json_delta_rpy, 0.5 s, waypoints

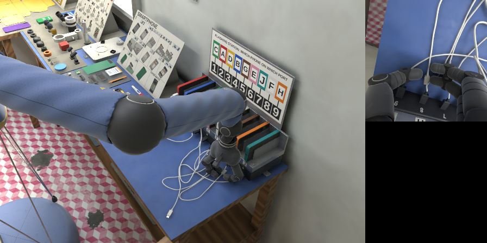R 728 -630 4, 1 4 -100, -31 95 3, 15, tips 0 -19 158, 15 18 160, -15 19 160. Base. Camera 107 -1206 1001, 45 60 -66, 81 -59 1

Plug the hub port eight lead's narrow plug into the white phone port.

{"arm": {"position": {"x": -0.3, "y": 2.4, "z": -0.9}, "grip": 0.02, "thumb": {"thumb_x": 0.0, "thumb_y": 5.8, "thumb_z": 0.7}, "index": {"index_x": 0.0, "index_y": -6.9, "index_z": 0.0}, "middle": {"middle_x": 0.0, "middle_y": -6.6, "middle_z": 0.2}}}
